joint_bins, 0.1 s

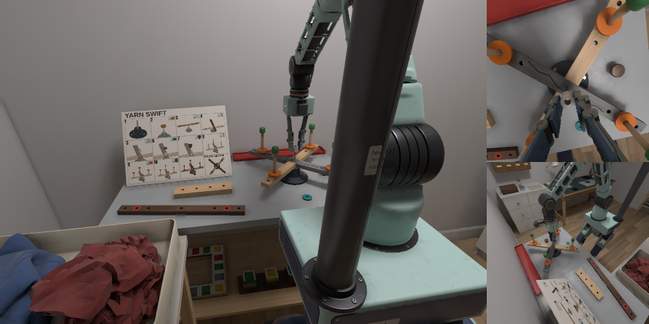R joints 2 26 1 104 0 50 -1, 511 -13 145, 0 0 -100, 0 -100 0, 23. Torso joints 342. Base. Camera -299 287 487, 89 -11 -44, -14 -99 -3

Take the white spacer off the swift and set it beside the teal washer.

128 122 128 138 128 124 128 28 128 128 128 128
